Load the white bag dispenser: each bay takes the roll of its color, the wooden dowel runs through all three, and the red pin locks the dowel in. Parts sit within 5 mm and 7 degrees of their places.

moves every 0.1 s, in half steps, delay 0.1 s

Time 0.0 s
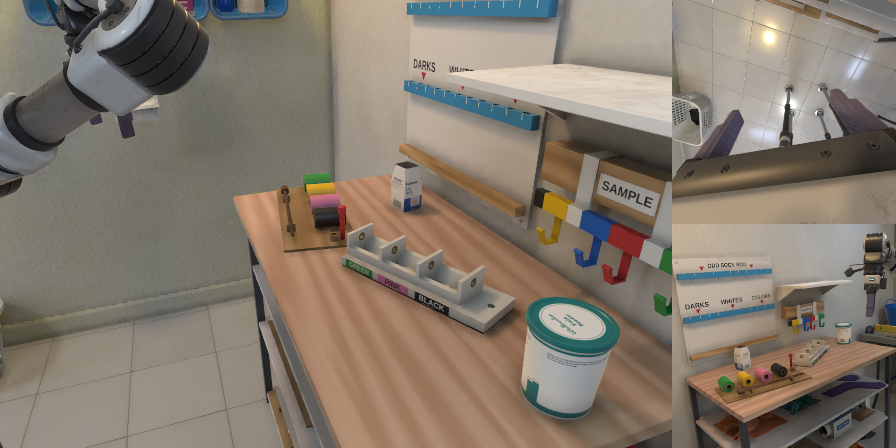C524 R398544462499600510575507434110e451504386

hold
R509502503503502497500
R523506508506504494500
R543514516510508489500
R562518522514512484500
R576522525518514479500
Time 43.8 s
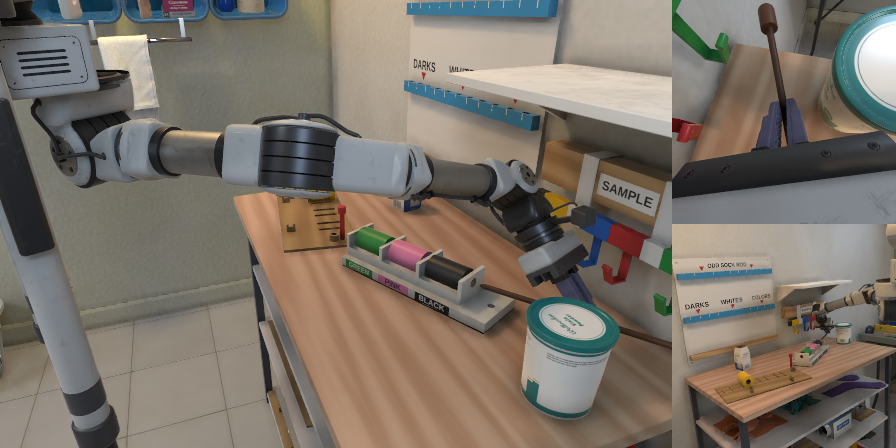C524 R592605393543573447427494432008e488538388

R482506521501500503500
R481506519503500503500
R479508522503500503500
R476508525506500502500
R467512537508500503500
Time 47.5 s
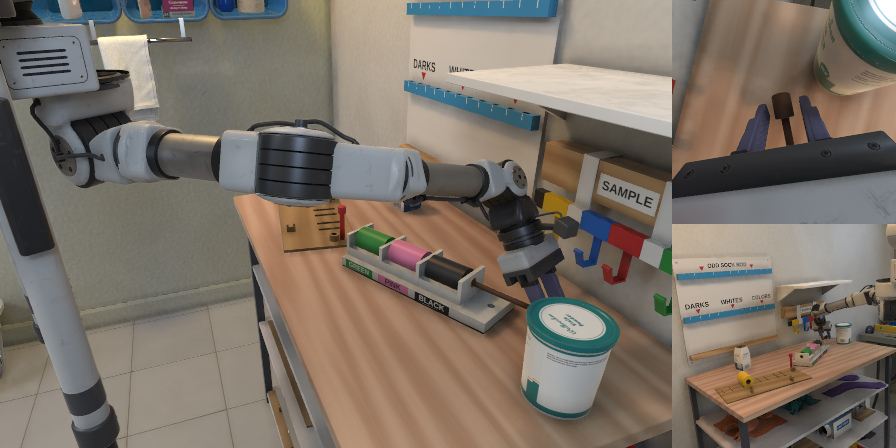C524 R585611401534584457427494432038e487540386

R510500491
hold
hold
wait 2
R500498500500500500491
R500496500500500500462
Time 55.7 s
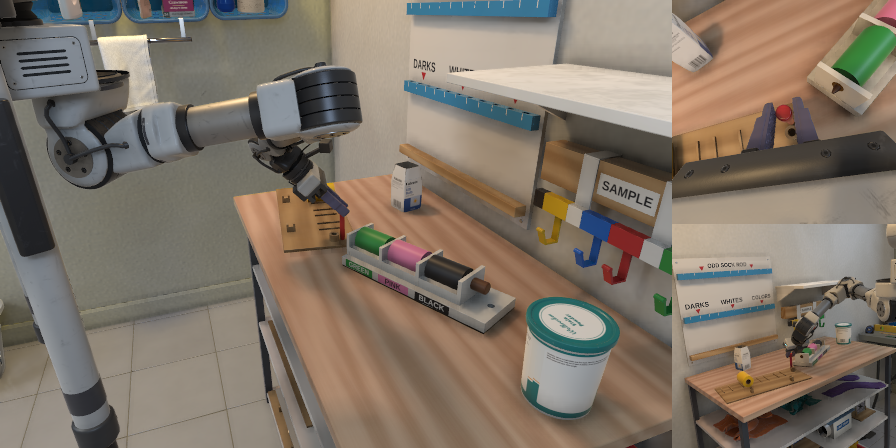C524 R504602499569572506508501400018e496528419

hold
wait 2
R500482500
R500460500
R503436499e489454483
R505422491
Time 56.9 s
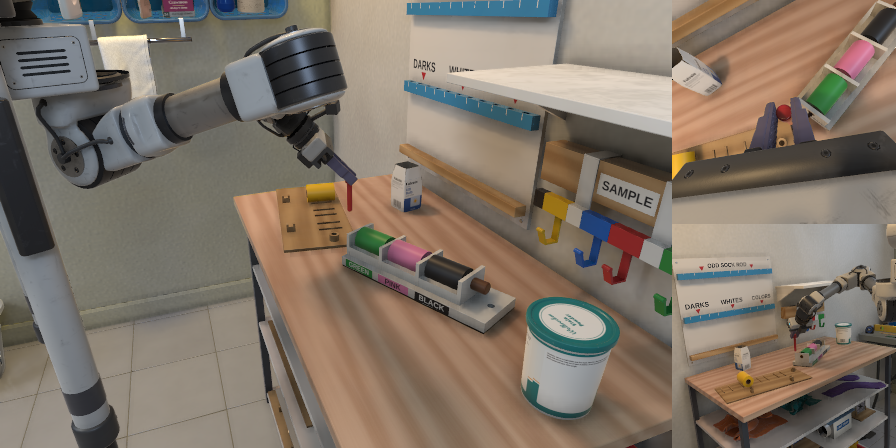C524 R509580488569572504505501400018e490515404

R551502399499508497500e456512393
R549504401499508497500e449506401
R549506401500508500500e442504407
R552506402500508500500
R556508403500508500500
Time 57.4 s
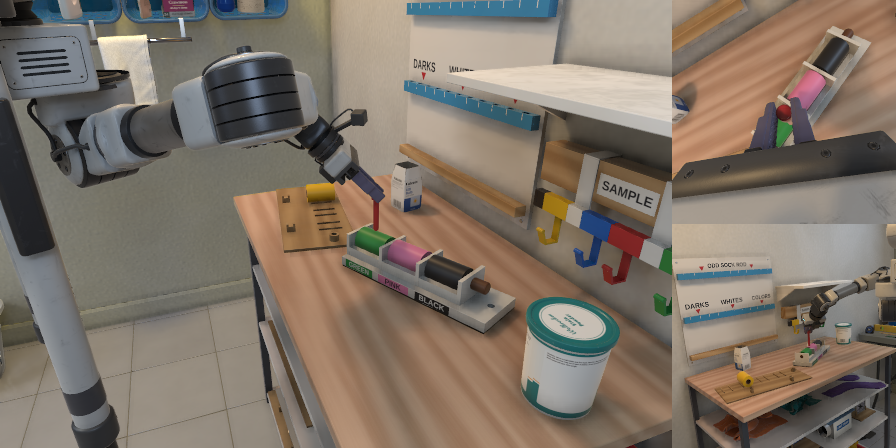C524 R521581462570572500499501400018e478519378

R557510406500508500500
R559512406500506500500
R561512407501506498500e449510452
R563514408501506498500e453504460
R564516410498508499500e465510468
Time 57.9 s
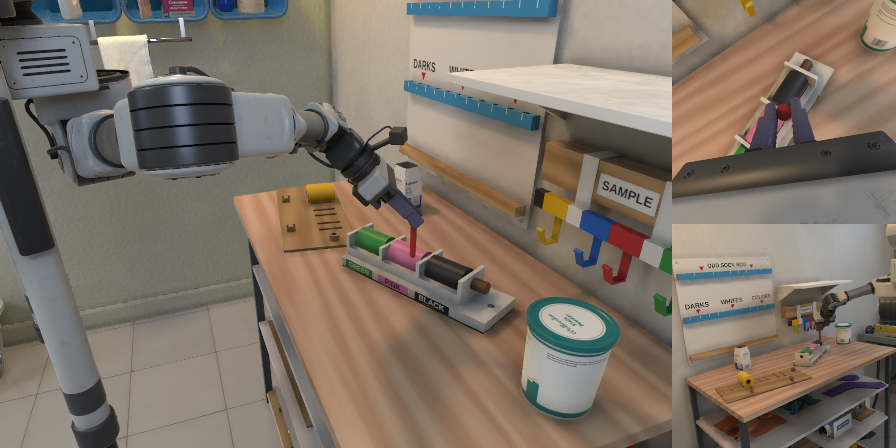C524 R536583438570571496493501400018e464522361

R565518413498508499500e472516473
R567518416500506500500e478516479
R568518423500506500500
R570522447500506500500
R568530478
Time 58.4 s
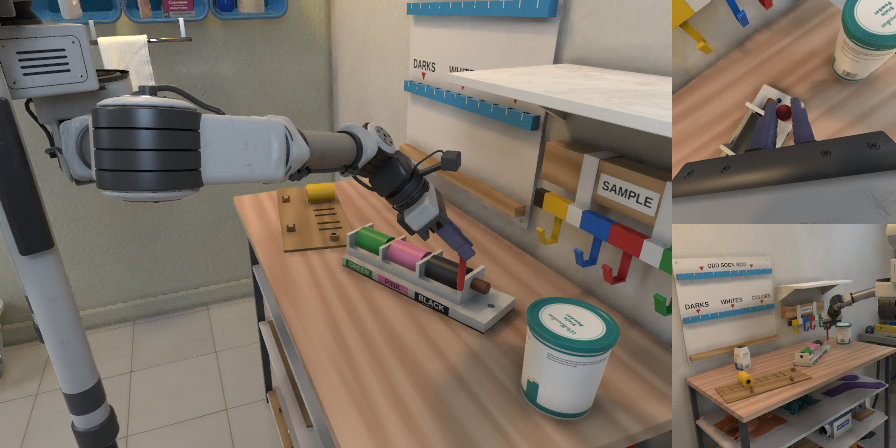C524 R553588417570571491487500401018e457525355

R561530509
R547526530
R534522536
R523516530e531510526
R513508517
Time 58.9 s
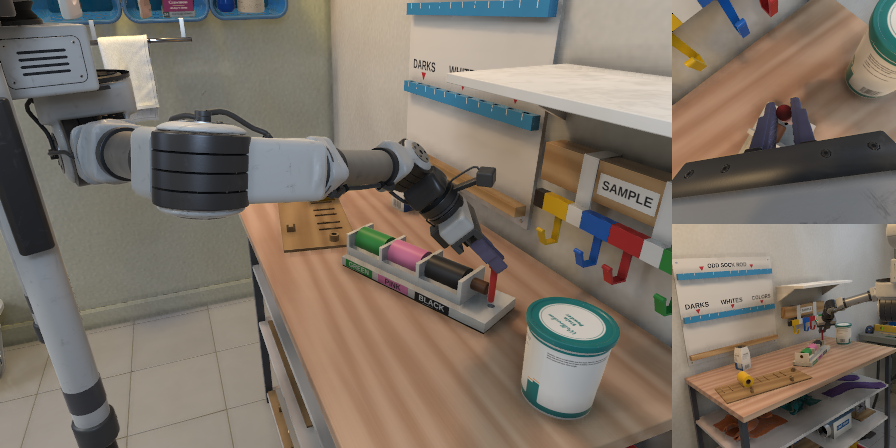C524 R566595420569571490486501401018e466532361

R504502506500502500500
hold
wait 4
R498500499
hold
hold
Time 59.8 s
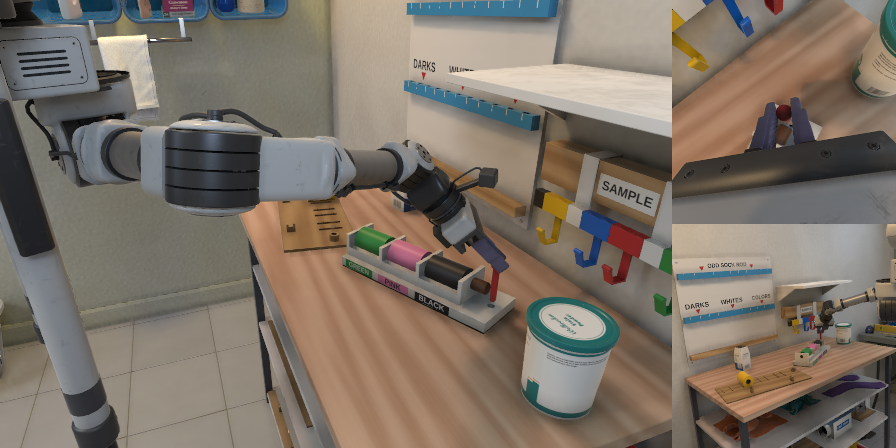C524 R567595422569571490485501401018e469532363

hold
R501506503
R501514504
R501518504
R500518500
R500518500
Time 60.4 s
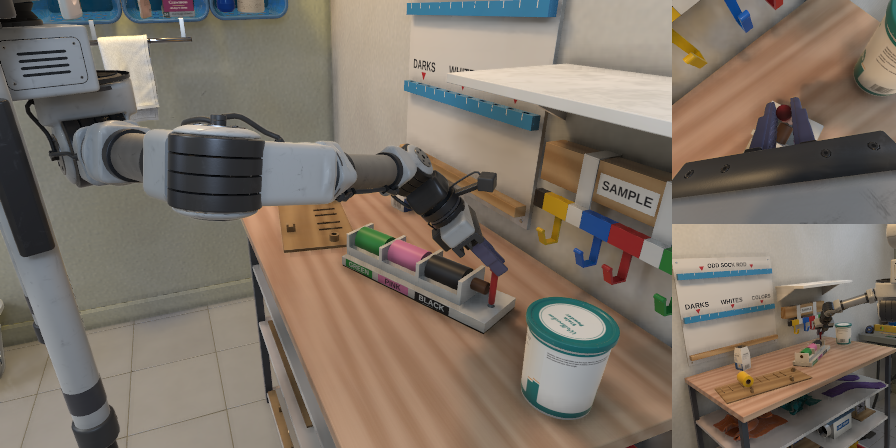C524 R567598422569572490485501401018e469534363

R500518500
R500520500
R500518500
R500512500
hold
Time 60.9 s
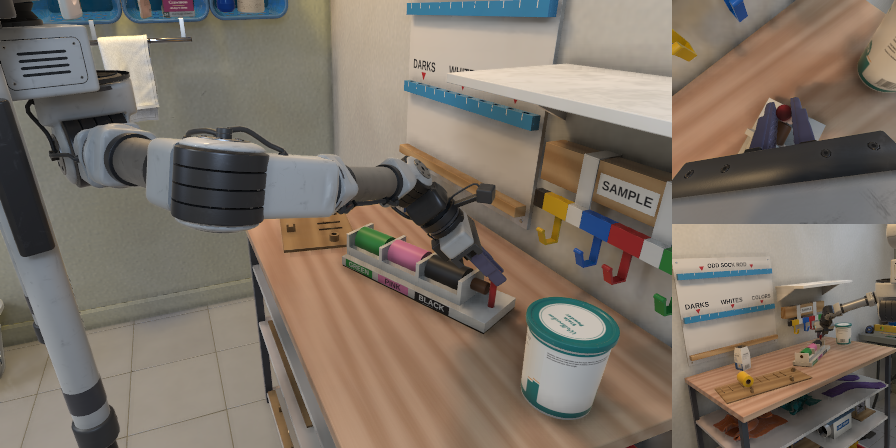C524 R567602422569571490485501401018e470537363

hold
hold
R500500500500500500523
hold
hold
hold
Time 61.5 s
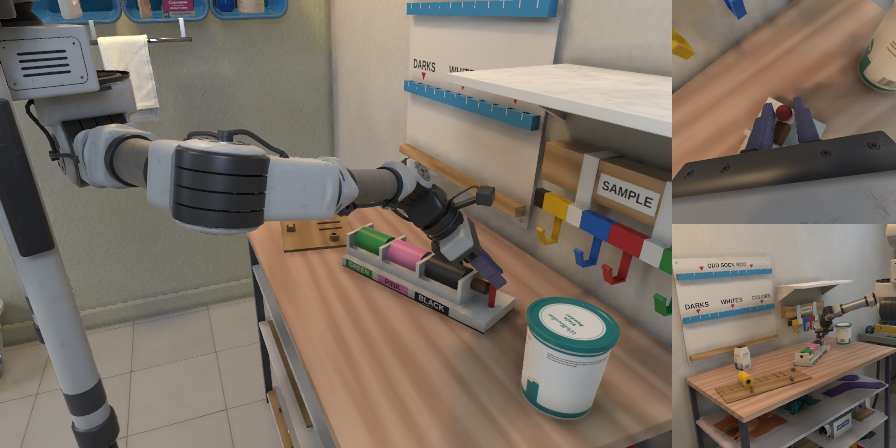C524 R567603422569571490485501401031e470537363

hold
hold
R496492501
R489476502
R478454503
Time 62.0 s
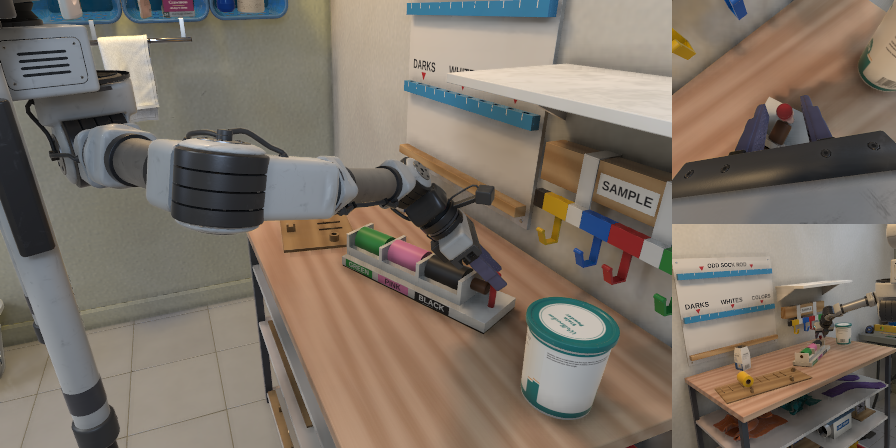C524 R567602422569571490485501401041e470537363

R467434503e479452488
R460424505e473444486
R459422507e472444488
R464434504e476456491
R475450504e481468493
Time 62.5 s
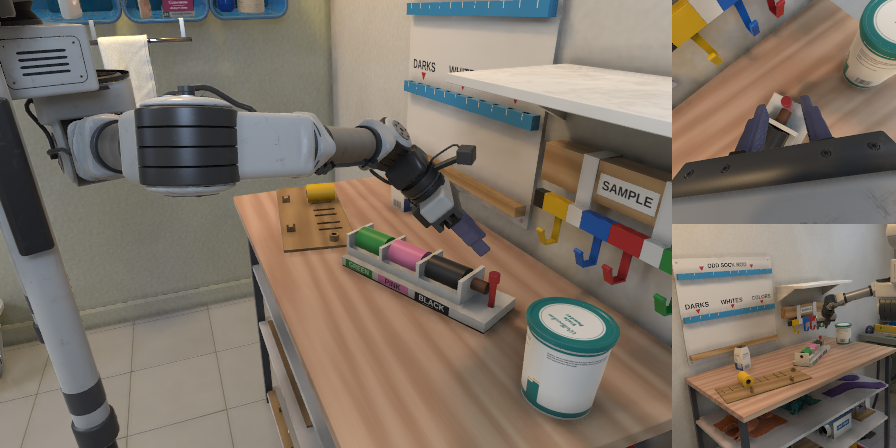C524 R558585424570571490485501401041e464526360

R487472502e489482496
hold
R498498499
R500500500
R500500500
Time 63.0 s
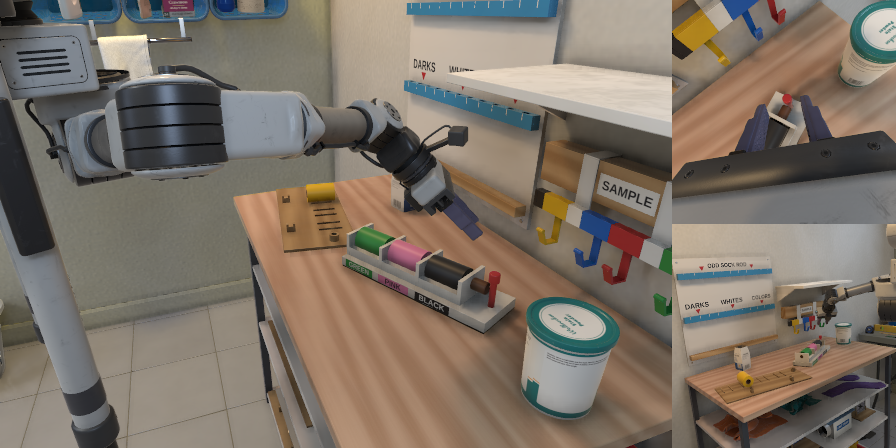C524 R555580424569571490485500401041e462521359

hold
hold
hold
hold
hold
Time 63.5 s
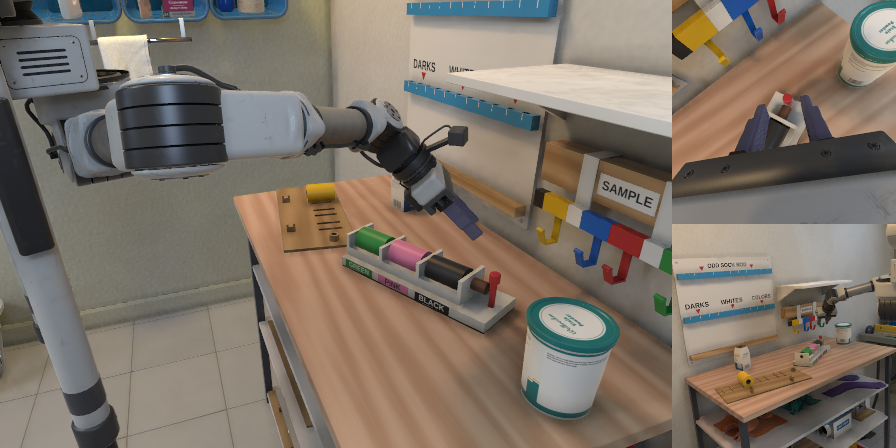C524 R555580424569571490485500401041e462521359

hold
hold
hold
hold
hold
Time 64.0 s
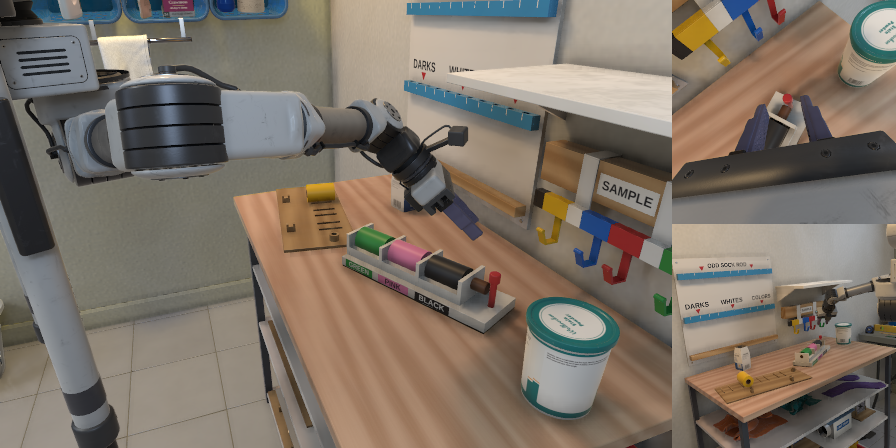C524 R555580424569571490485500401041e462521359

done
